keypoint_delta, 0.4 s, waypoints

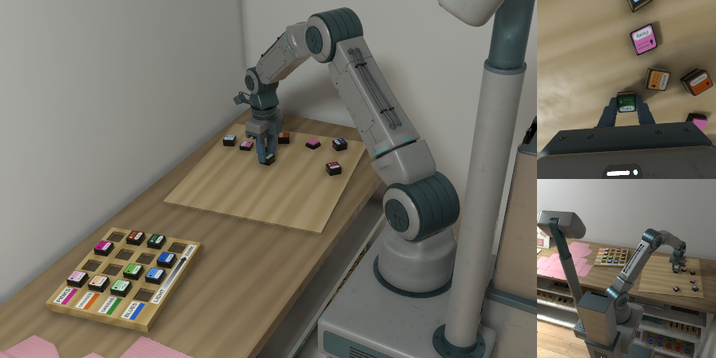R -48 846 1447, 0 100 1, 58 -1 82, 32. Base. Camera 877, -3 54 84, 100 5 0

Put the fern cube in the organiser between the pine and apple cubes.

R499466497506500511493500491 B500500500
